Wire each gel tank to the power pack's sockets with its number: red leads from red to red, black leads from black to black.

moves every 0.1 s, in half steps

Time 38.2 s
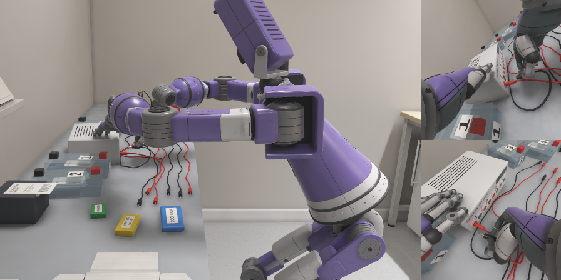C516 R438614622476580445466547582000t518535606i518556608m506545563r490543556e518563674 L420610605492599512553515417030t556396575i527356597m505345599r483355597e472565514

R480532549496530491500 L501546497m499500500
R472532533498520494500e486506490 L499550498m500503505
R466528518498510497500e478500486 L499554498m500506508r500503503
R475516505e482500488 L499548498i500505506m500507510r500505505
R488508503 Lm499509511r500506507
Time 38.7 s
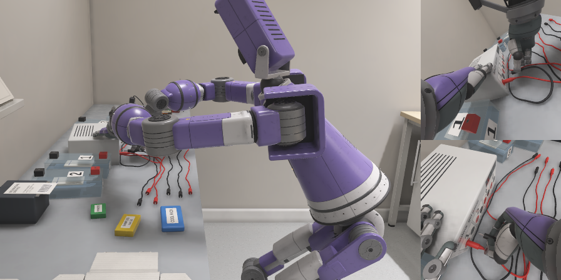C516 R432620629472580446482550584000t518535606i518556608m506545563r490543556e515564671 L419614605487597519552523418035t556396575i527351590m505340593r483350591e473570510

Lm499510513r500507509
Ri501493496 L502538499i499508510m499509512r499508510
Li500509511m500512514
Li500510511m500512514r500509511
R495504503 Li500510512m500514516r501510511
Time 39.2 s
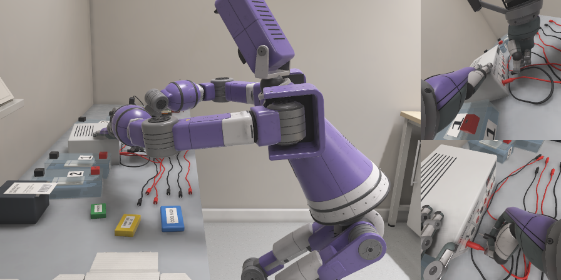C516 R432621629472580447481550585000t518535606i518556608m506545563r490543556e515565672 L419614605486597521552525418034t556396575i526353592m504341595r482351593e473570510

R492506503 Li501509510m501511513r501508510
R492506503 Lm501512514r501509510
Li501510511m501513514r501509510
Lm501514515r501510511
Lm501514516r501511512
R494502502 Li501510511m501514515r501511512
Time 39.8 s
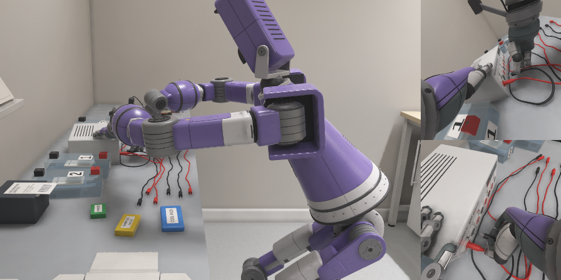C516 R432621629472580447481550585000t518535606i518556608m506545563r490543556e515565671 L419614605486597521552525418032t556396575i526354594m504343597r482353595e473570510

R490502499501498497500 Li501511511m501515516r501512512
R486500500501496497500 Li501511512m501516516
R483500500 Li501511512m501517517r501512512
R482502498499498498500 Li501511512m501517517
R482502498 Lm501518517
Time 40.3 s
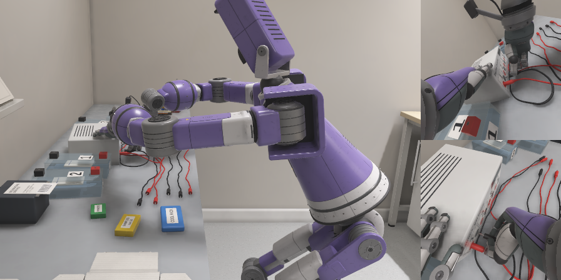C516 R429620629474580446480550584000t518535606i518556608m506545563r490543556e512565670 L419613606485597521552526418031t556396575i527356596m504345599r482355597e473570510

R484502498 Li501510510m501518517
R488502501 Li501511511m501518517
Lm501519517r502511511
Rt501507497i502492495 Li501510510
Rt501508496i502491494 Lm501519518
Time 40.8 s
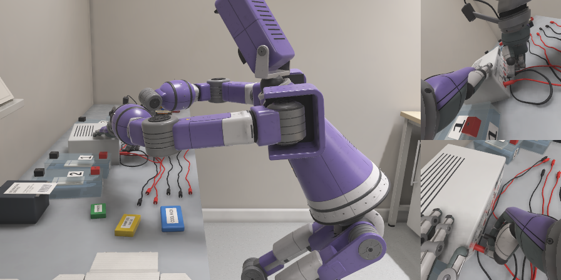C516 R428620629474580446480550584000t518535606i519556608m506545563r490543556e511565669 L419613606485597522552526419030t556396575i527357597m504346600r482355598e473570510

Rt501512494i503487492 Li501510509
Rt502519489i504482486r500500501 Lm502519518
Rt503523486i505479483 Lm502520518r502510510
R492504498t503523485
R487504499t503523485i505477482
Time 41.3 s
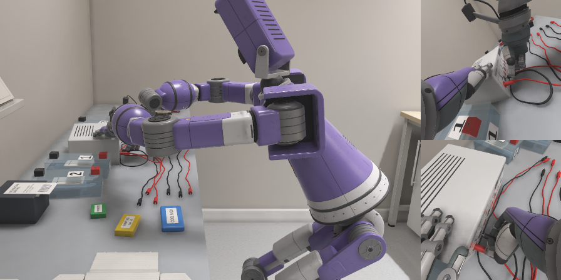C516 R428620628474580446480550584000t518536606i519556608m506545563r490543556e511565668 L419613606485597522552526419030t556396575i527357597m504346601r482356598e473570510

R483502497r500500499 Li501510510
R481502496 Lm501521518
R481502496 Lr502510509
R478502496 Li501509509
R475500495 Lr502509509
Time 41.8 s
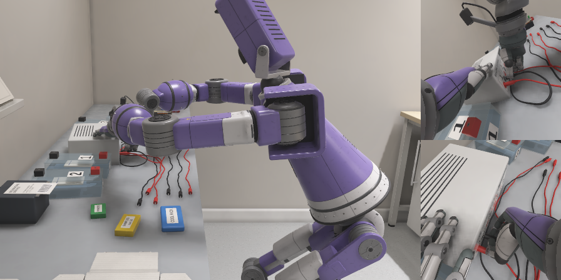C516 R426621628474580446481550584000t516536606i519556608m506545563r490543556e509565667 L419613606485597521552526419029t556396575i527357598m504346601r482356598e473570510

R475500495
Lm502521518
Lr502509509
Lm502522519
Li501508509r502509508
Li501508508
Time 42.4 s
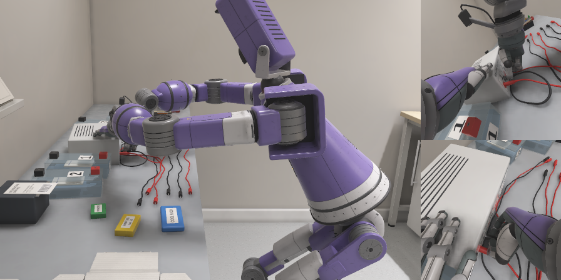C516 R425621628474580446481550584000t514536606i519556608m506545563r490543555e508565666 L419613606485597521552526419029t556396575i527357597m504346601r482356598e473570510

R479500495 Lr502508508
R477500494 L503550493477500484500i501509509r502509509
Li501508508
R476500492 Lm502523520r502508508
R478502493
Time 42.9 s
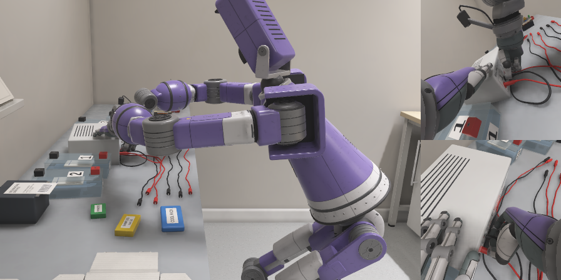C516 R424621628474580446481550584000t513536605i519556608m506545563r490543555e508565666 L419613606485597521552526419029t556396575i527357597m504346601r482356598e473569511

hold
Li501508507r502507508
hold
Lr502507507
Li500508508m502524520r502507507
Li500509509
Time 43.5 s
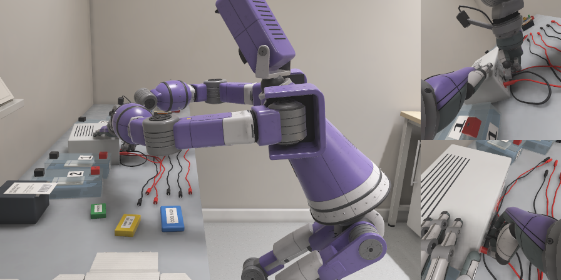C516 R424621628474580446481550584000t513536605i519556608m506545563r490543555e508565665 L419613606485597521552526419029t556396575i527357597m504346601r482356598e473569511

R477500494
Li501508509
R477500494
R477500494 Li501507508m502524520r502506506
Li501507507m502525521
R477500494 Li501506506
hold
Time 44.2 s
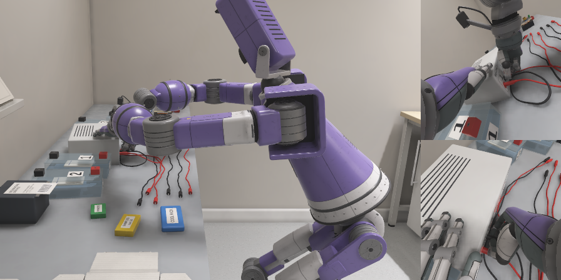C516 R424621628474581446482550584000t512536605i519556608m506545563r490543555e507565665 L419613606485597521552526419030t556396575i527357597m504346601r482356598e473569511

Li501507507
Rt508520487i505479484
R482500495t507516491i504482488m500500499
R488500496t507512494i503486492r500501499 Lm502526521
R493500497t506508496i502490494 Lr501506506
R496500498t506506497i502492495 L503550491i500507507
R496502498t504504498i501493496r500500501 Li500506506m501526521r501505505
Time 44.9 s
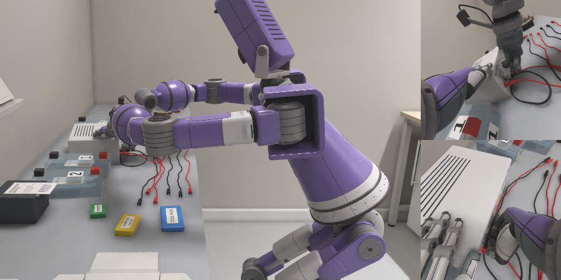C516 R424620628474580446481550584000t515536605i519557609m507545562r490544555e508565666 L419613606485597521552526419029t556396575i527357597m505346601r483356598e473569510

R497502499500498500500i501494497
Rt502503499i501495497m500500501r500499502
Rt501502499m500500502 Lm501527522
Ri501496498m500499503r500498502
Rt501502500m500499504r500499503
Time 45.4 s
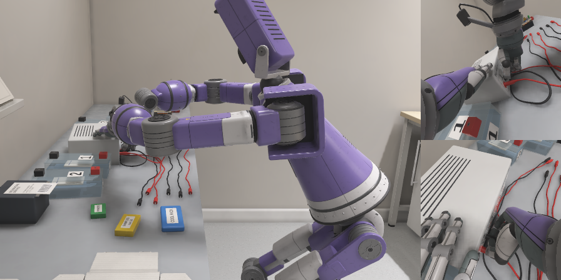C516 R424620628474580446480550584000t516535606i519557609m506544564r490542557e508565666 L419613606485597521552526419030t556396575i527357597m505346601r483356598e473569510

Rt500501500i500497499m500500502r500499502
Ri500499500m500501499r500501499 Lm501528522
Rt500499500i500501500m500501497 Lr501505505
Rm500500498 Li500506506
Rt500497500i500502499m500500499
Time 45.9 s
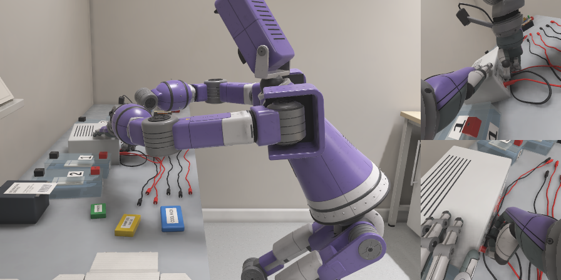C516 R424620627474580446480550584002t516534606i518559609m507545563r490543557e508565666 L419613606485597521552526419030t556396575i527357597m505346601r483356598e473569510

R496504501t500497500i500502499
R497500502t500493501i499507499m500499502r500499502 Lm501529523r500505506
R502480513t501496500i499507499m500499505r500498505
R506456523i499505499m500500506r500499505
R508434526i500501500m500500506r500499505e516466516 Lr501505505
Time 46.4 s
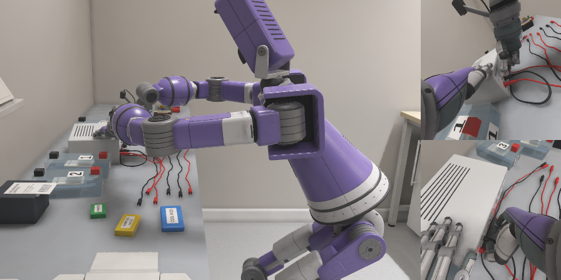C516 R425614630474580446480550584011t517529606i517566608m507544569r490541562e510563668 L419613606485597521552526419030t556396575i527357597m504346601r482355598e473569510

R506418523t501500500i500499500m500500506r500499504e513460513 Li500506507
R505408518r500499504e511460509
R502414513e504464502 Lr501504505e498494533
R498418508
R496428505m500500501 Li500506506m501529523
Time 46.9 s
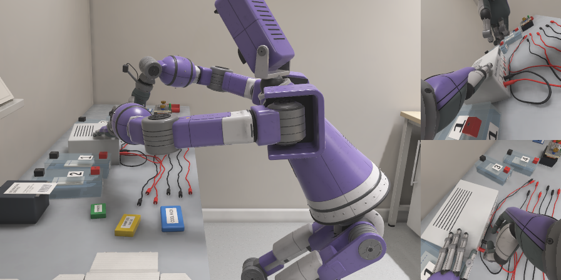C516 R427590633474580446480550584011t517529606i517565608m507544573r490540566e512554669 L419613606485597521552526418030t556396575i527357597m504346601r482355598e473569510

R497444502 Lr501503504
R497456502
R495478503 Lr501504504
Lr501504505
Lr501504504
Lr501503503
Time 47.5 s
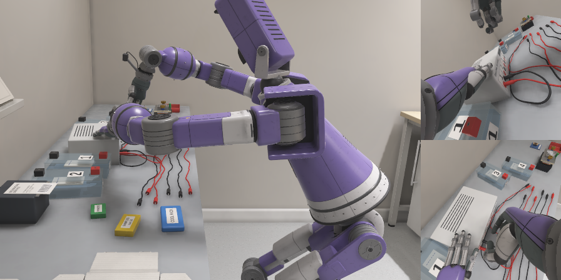C516 R427582633474580446480550584011t517529606i517565608m507544574r490540566e511550668 L419613606485597521552526419030t556396575i527357597m504346601r482355598e473569510

Lm501530523r501504504
Lr501504503
Lr501505504
R496506501
Lr501506506
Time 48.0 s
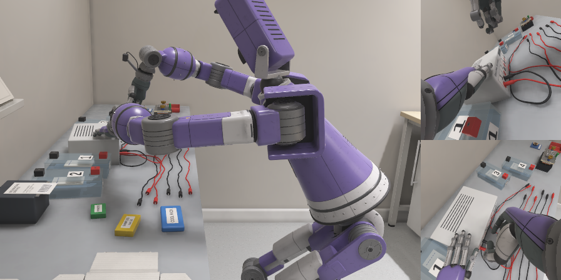C516 R427582633474580446480550584011t517529606i517565608m507544574r490540566e511550668 L419613606485597521552526418030t556396575i527357597m504346601r482356597e473569510

Lr501505505
Lm502530523
Lr501505505
hold
R497504502499494498500
R500506500501488497500 Lr501504505
R506510498499480496500
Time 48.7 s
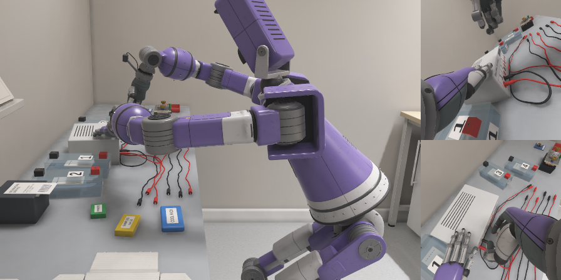C516 R428583633478581445476550583011t517529606i517565608m507544574r490540566e511550668 L419613606485597521552526418030t556396575i527357597m504346601r482356597e473569510

R511512498498472494500 Lr501505506
R513512498497464495500 Li501505506r501504505
R518512498497458495500
R521514498496452498500
R523514499494444499500
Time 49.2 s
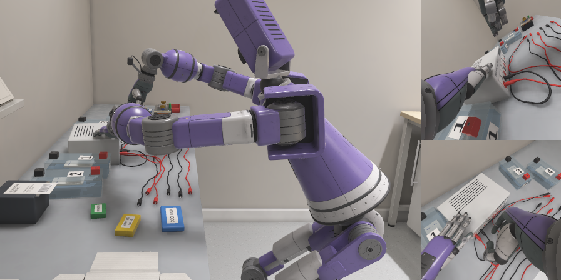C516 R434585631503579439449553567011t517529606i517565608m507544574r490540566e513553670 L419613606485597521552526418030t556396575i527356597m505346601r483355598e473569510

R526512499494438502500 Li500506506
R528508503493436504500
R528506505491434508500
R529506507492432513500 Lr501504504
R528504510491432518500
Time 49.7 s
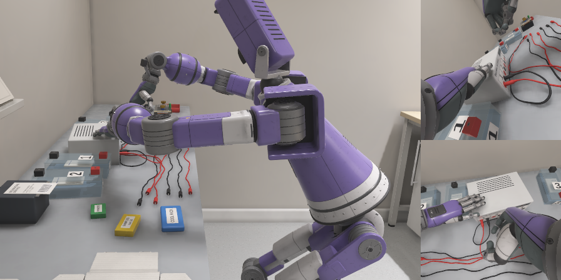C516 R444586632532577445417551524011t517529606i517565608m507544574r490540566e518557674 L419613606485597521552526419030t556396575i527357597m504346601r483355598e473569510

R528502513491432523500
R524502515491434526500 Li500505505m501529523
R521500517492438527500
R517500518493444529500e519504511
R515500519492448532500 Lr500504504
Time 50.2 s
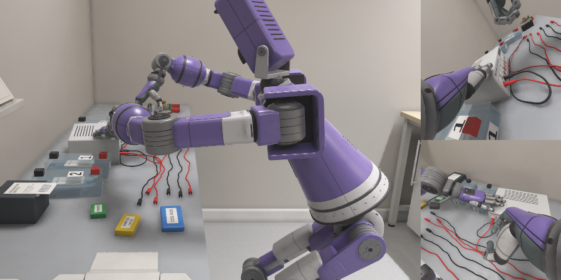C516 R451586636538583460409528471011t517529606i517565608m507544574r490540566e523560677 L419613606485597521552526419030t556396575i527356596m504346601r483355597e473569510

R512500518494454531500 Lm501530523
R510500518495458528500
R505498514496464527500 Lr501504505
R502500513497472524500 Li500505506
R501500512496478519500
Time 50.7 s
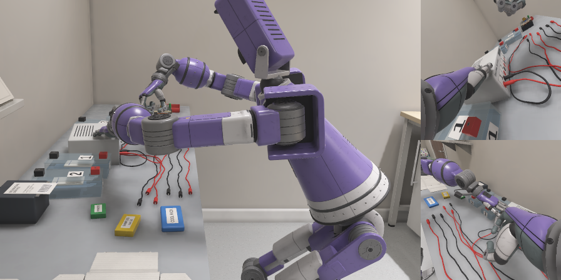C516 R453585640528590468419505442011t517529606i517565608m507544574r490540566e527562679 L419613606485597521552526418030t556396575i527356596m504346601r482355597e473569510

R499502510497484514500
R499502506498490508500 Li500506506
hold
hold
hold
R516484492500506500500
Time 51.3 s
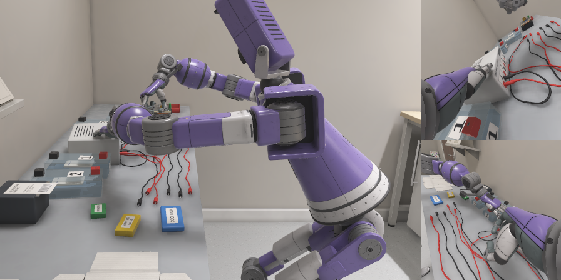C516 R454585641525591469423500437011t517529606i517565608m507544574r490540566e528563679 L419613606485597521552526418030t556396575i527357597m504346601r482355597e473569510

R540462478500510500500
R559448463500516500500 Li501506506m502529523
R567446450499520498500e562472521
R568450437499524498500
R563462426499524498500 Li500506507
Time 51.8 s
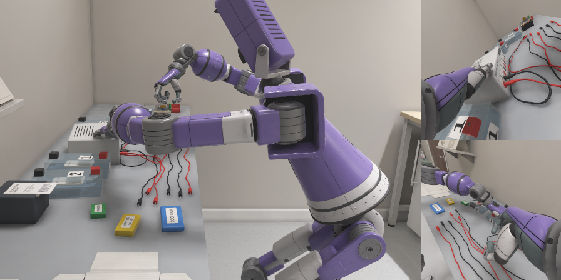C516 R469572629520592465414500450011t517529606i517565608m507544574r490540566e543558684 L419613606485597521552526419030t556396575i527357597m505346601r483355598e473568510

R551484415499522498500
R539500404499522498500
R524520399497522499500
R508536398497522499500 Li500506506m501529523
R495554402498522497500e439506485 Lr500504504
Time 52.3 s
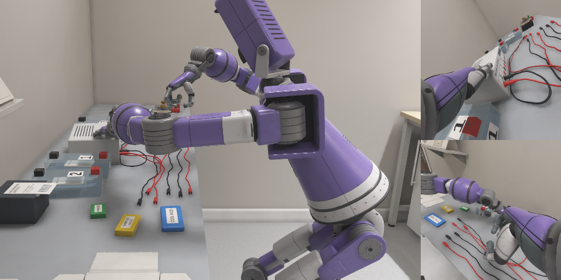C516 R479574604513592462405500468011t517529606i517565608m507544574r490540566e541557684 L419613606485597521552526419030t556396575i527356597m505346601r483355598e473568510

R483562410499522498500
R474568419497524499500
R467574423497524499500
R462580429499524498500
R457584433500524500500
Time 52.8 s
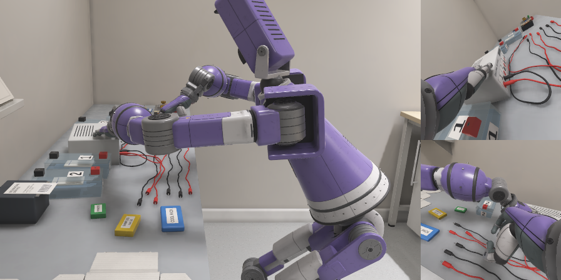C516 R472591582506591460401501488011t517529606i517565608m507544574r490540566e520563675 L419613606485597521552526418030t556396575i527357597m504346601r482355597e473569510

R453586440500524500500
R453586445500524500500e436556437
R456582453500522500500e449550443 Li500506507
R460574459500518500500e463546448
R469562468500512500500e475540459
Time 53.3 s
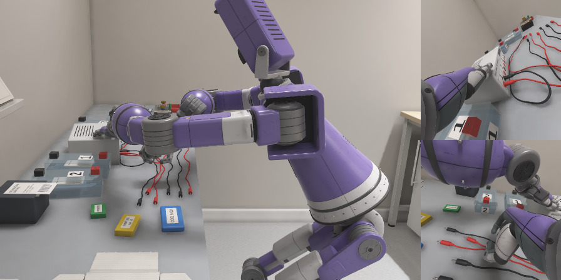C516 R462612567498591459400501506011t517529606i517565608m507544574r490540566e504576659 L419613606485597521552526418030t556396575i527356597m504346601r482355597e473569510

R478546478500506500500e485528471 Li500506506
R488528489
R494510499500502500500
R497504502
Lm502528523r501504505
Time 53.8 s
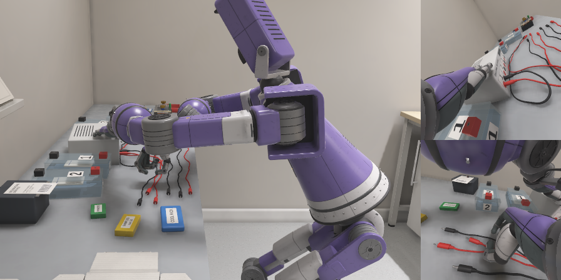C516 R460618564496591459400500509011t517529606i517565608m507544574r490540566e502580655 L419613606485597521552526418030t556396575i527356597m504346601r482355597e473569510

R496504498
R495514479 Li500506507
R495526460
R494540456 Lm502529523
R494546463 Li500506506
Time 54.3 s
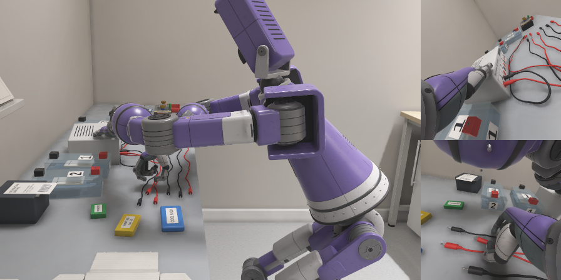C516 R459622557497591460400500509011t517529606i517565608m507544574r490540566e499584649 L419613606485597521552526418030t556396575i527356596m504345600r483355597e473569510

R494542480e495520479 Li500507507m501530524r500505505
R496534493
R497520499 Lr500504504
Lr500504504
hold
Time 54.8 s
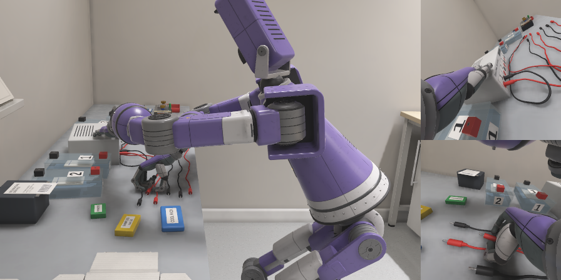C516 R459628554496591459400500510011t517529606i518565607m507544574r490540566e498588646 L419613606485597521552526418030t556396575i527356597m504346601r482355597e473569510

hold
Rt500502501i500498501
R498508501t500505501i500496501 Lm502530523r501504505
hold
Ri500501500
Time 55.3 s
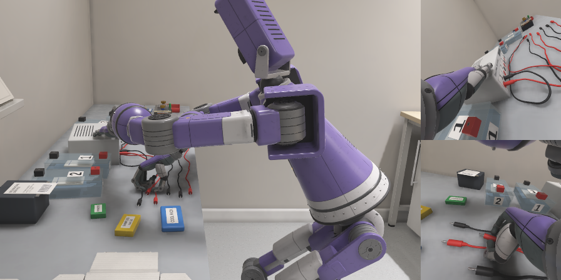C516 R459628554496591459400499510007t517531607i518564608m507544574r490540566e498588646 L419613606485597521552526418030t556396575i527356597m504346601r482355597e473569510

Ri500501500
Rt500501499
Rt500502500i500501501 Lr501504504
Rt500502500
Rt500503500
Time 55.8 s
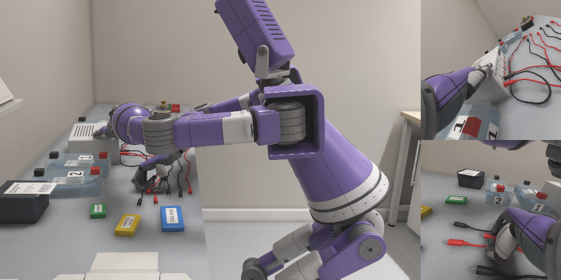C516 R459628554496591459400500510004t518535607i518564607m507544574r490540566e498588646 L419613606485597521552526419030t556396575i527357597m504346601r482355598e473569510

Li501507507
Lm502529523
hold
Lr500504504
R498506501t500496500
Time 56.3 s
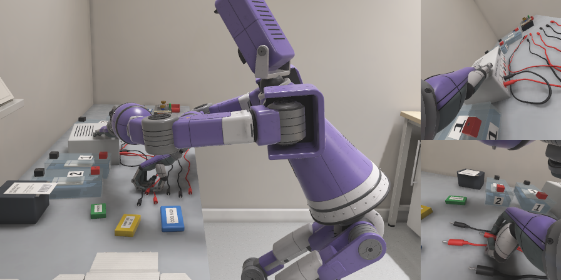C516 R459628554496591459400500510002t518537607i518564607m507544574r490540566e498588646 L419613606485597521552526419030t556396575i527357597m505346601r483355597e473569510

Rt500499499i500498500m500500499r500500499 Li500506507
R498504501t500499500i500499501m499500500r501500500
Rt500503500i500496501r501500500
R498502501i500496501r500500501
Ri500496500
